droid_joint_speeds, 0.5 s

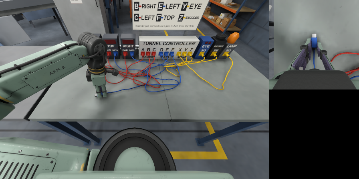R joints -93 109 74 129 -110 -97 -145, 533 170 21, -4 13 -99, 96 28 -1, 16. Torso joints 565. Base. Head 0 52. Camera 231 0 428, 62 0 -78, 0 -100 0

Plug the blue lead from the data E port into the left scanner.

[0.02, 0.10, -0.35, -0.25, -0.22, -0.26, 0.45, 1.00, -0.001, 0.000, 0.000, 0.000, 0.00, 0.00]
